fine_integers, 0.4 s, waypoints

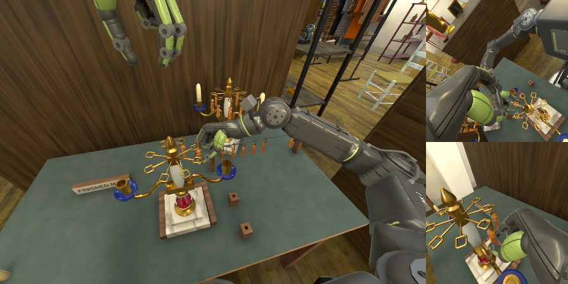R 408 -69 239, -34 62 -71, 87 50 2, 3, tips 15 35 124, 16 60 126, 6 45 63, -10 43 56, -22 41 51. L 382 1 507, 0 0 -100, 36 93 0, 36, tips 15 -21 124, 24 -72 125, 6 -73 125, -10 -40 66, -21 -39 60. Base. Head -15 42. Camera 103 -23 572, 72 -19 -67, -26 -97 0
40798,-6884,23878,-12064,-20964,-5185,271,1538,3493,12393,1616,6046,12556,622,4482,6277,-1044,4284,5569,-2193,4139,5110,38209,139,50684,-5801,-30852,31,3620,1514,-2105,12426,2358,-7190,12505,645,-7261,12513,-985,-4008,6614,-2139,-3915,5978,0,0,0,-2626,7314

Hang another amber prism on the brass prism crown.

40814,-6705,22833,-12062,-20958,-5224,0,1838,4693,11992,1789,4771,12144,619,4483,6267,-1021,4271,5576,-2149,4135,5112,38233,114,50678,-5799,-30851,28,3646,1509,-2129,12424,2361,-7182,12506,648,-7255,12516,-986,-4011,6627,-2121,-3916,5981,-9,0,-1,-2618,7314
